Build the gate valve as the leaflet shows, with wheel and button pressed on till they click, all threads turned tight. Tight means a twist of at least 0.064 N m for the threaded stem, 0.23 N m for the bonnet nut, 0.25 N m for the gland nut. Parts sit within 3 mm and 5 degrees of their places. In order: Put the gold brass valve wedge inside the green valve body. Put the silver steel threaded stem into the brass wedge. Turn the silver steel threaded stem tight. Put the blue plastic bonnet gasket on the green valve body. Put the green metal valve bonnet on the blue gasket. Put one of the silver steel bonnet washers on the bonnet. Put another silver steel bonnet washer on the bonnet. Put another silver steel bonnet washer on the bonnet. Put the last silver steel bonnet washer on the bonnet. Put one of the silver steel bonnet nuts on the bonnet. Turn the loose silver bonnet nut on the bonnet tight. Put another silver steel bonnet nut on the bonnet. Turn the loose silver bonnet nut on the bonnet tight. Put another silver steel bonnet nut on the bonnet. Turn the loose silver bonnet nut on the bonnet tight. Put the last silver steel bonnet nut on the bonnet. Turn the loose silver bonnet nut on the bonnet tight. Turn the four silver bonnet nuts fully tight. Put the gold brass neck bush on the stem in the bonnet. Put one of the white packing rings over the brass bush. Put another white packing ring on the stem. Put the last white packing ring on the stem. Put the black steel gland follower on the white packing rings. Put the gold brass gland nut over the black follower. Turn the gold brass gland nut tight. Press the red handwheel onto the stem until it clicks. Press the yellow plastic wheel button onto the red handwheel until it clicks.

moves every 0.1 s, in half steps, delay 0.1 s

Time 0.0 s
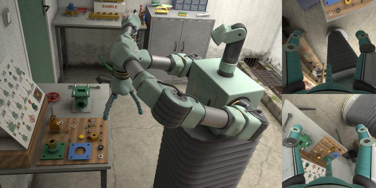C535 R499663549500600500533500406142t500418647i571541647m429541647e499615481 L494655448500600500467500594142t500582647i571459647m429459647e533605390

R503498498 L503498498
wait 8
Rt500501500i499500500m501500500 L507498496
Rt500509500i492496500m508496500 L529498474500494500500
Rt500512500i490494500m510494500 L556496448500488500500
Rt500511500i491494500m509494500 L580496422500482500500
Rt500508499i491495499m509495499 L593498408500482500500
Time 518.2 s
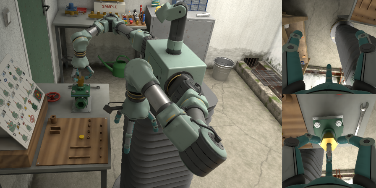C535 R430694558496600501538501592049t500467633i528516633m472517633e469629618 L507648407500600500427500568142t500582647i571459647m429459647e549611355

R501496502502456499500
R503498501502470499500
R502498499500486500500
hold
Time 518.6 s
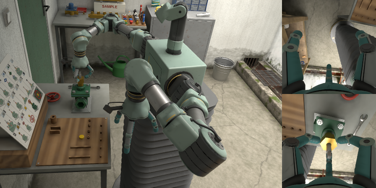C535 R430694558496600501519500598049t500467633i528516633m472517633e469628618 L507648407500600500427500568142t500582647i571459647m429459647e549611355

hold
R503498501
R503498501500498500500
R503498501500484500500
R503498501502468499500e495492496
R503498501503456501500
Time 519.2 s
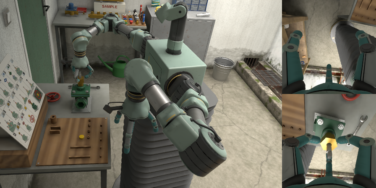C535 R430694558496600501516500599049t500467633i528516633m472517633e469628618 L507648407500600500427500568142t500582647i571459647m429459647e549611355

R502496499503454501500
R502498499500454500500
R502496499502454499500
R501496502502452499500
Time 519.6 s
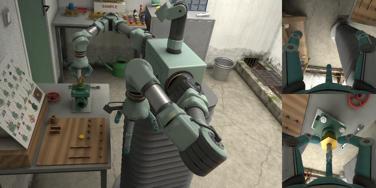C535 R430694558496600501485499599049t500467633i528516633m472517633e469627618 L507648407500600500427500568142t500582647i571459647m429459647e549610355

R503498501503452501500
R503498501502454499500
R503498501502454499500
R503496501500454500500
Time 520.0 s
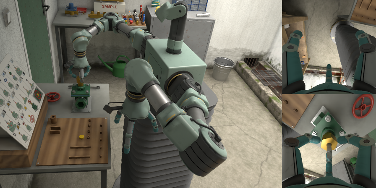C535 R430694558496600501460497591049t500467633i528516633m472517633e469627618 L507648407500600500427500568142t500582647i571459647m429459647e549610355

R502498499501452502500
R502498499501454502500
R500498500502454499500
R501496502502454499500
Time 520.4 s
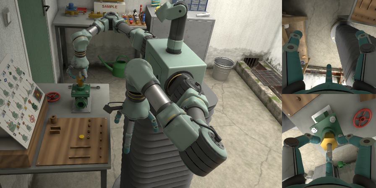C535 R430694558495600500432497574049t500467633i528516633m472517633e469626618 L507648407500600500427500568142t500582647i571459647m429459647e549610355

R503496501502454499500
R503498501502454499500
R503498501502454499500e498490497
R503498501503452501500
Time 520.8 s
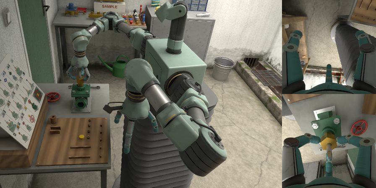C535 R430694558496600500416497554049t500467633i528516633m472517633e469626618 L507648407500600500427500568142t500582647i571459647m429459647e549610355

R503498501503452501500t500504500i497498500m504497500
R503494498502454499500t500505500i496497500
R502496499502456499500
R502498499502458499500i495497500m505497500
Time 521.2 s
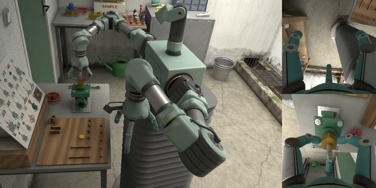C535 R430694558496600500403496524042t500471633i525514633m475514633e469624618 L507648407500600500427500568142t500582647i571459647m429459647e549611355

R503498501502458499500t500506500i495497500m505497500
R503498501500458500500t500507500i495497500m505497500
R503498501500460500500t500501499i499499499m501499499
R501498502501472502500t500505496i492495495m509496495
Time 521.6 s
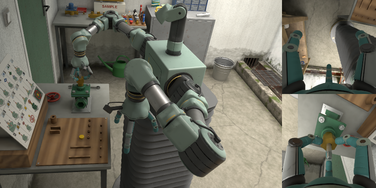C535 R430694558497600500400497501036t500474634i522513634m477513634e469624618 L507648407500600500427500568142t500582647i571459647m429459647e549611355

Rt500509493i486492490m515492489
Rt500512493i482490488m518491488
Ri483491488
Rt500512493i482490488
hold
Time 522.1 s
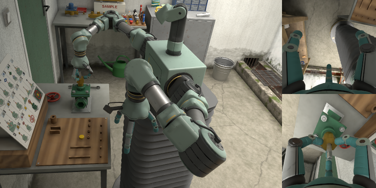C535 R430694558496600500401496489033t500475632i521512633m479512632e469624618 L508648407500600500427500568142t500582647i571459647m429459647e549611355

R501498502500500500500
R501498502500502500500
R501498502500516500500
R501498502498530501500
R503498501498542501500
R503498501498544501500
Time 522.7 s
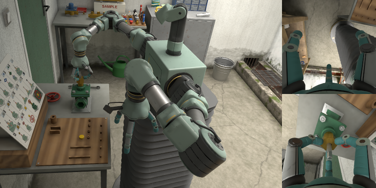C535 R430694558496600500400496500033t500475632i522512633m479512632e469624618 L508648406500600500427500568142t500582647i571459647m429459647e549611355

R502498499498546501500
R502498499498546501500
R501498502498546501500
R501498502498544501500
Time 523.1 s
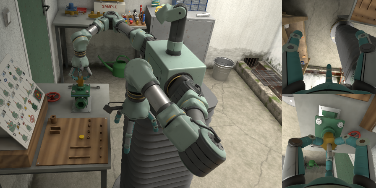C535 R430694558496600500404496528033t500475632i522512633m479512632e469625618 L507648407500600500427500568142t500582647i571459647m429459647e549611355

R501498502498544501500
R500498500498544501500e497496499
R500498500498546501500i481491487
R500498500498546501500
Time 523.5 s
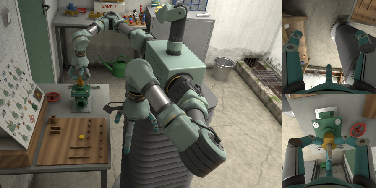C535 R430694558496600501417496556033t500475632i522512633m480512632e469625618 L507648407500600500427500568142t500582647i571459647m429459647e549611355

R501498502498546501500
R501498502498544501500
R501498502498544501500
R501498502498544501500
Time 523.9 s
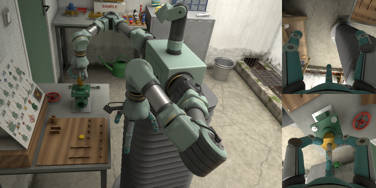C535 R430694558496600501436497577033t500475632i522512633m480512632e469626618 L508648406500600500427500568142t500582647i571459647m429459647e549611355

R501498502498546501500
R501498502498546501500
R501498502498546501500
R501498502498544501500
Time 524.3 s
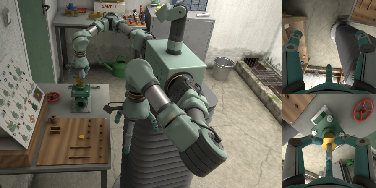C535 R430694558496600501457497590033t500475632i522511633m480512632e469626618 L508648406500600500427500568142t500582647i571459647m429459647e549611355

R501498502498544501500i480492487
R501498502498544501500
R501498502497546502500
R501498502497546502500
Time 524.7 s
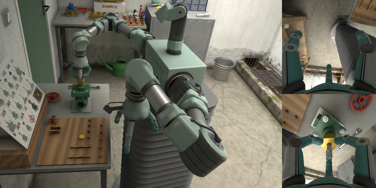C535 R430694558496600501487498599033t500475632i522511633m480512632e469627618 L507648406500600500427500568142t500582647i571459647m429459647e549611355

R501498502498546501500
R501498502498544501500
R501498502498544501500
R501498502498544501500
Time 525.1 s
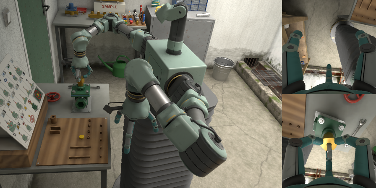C535 R430694558496600501515499599033t500475633i522511633m480512632e469628618 L508648406500600500427500568142t500582647i571459647m429459647e549611355

R501498502498546501500
R501498502498546501500
R501498502498546501500t500513492i479493486m516491490e500496500
R503498501498544501500
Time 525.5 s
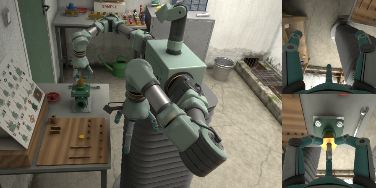C535 R430694558496600502539500592033t500475633i522511633m480512632e469629618 L507648406500600500427500568142t500582647i571459647m429459647e549611355

R503498501498544501500
R503498501498544501500
R503498501497546502500
R503498501497546502500
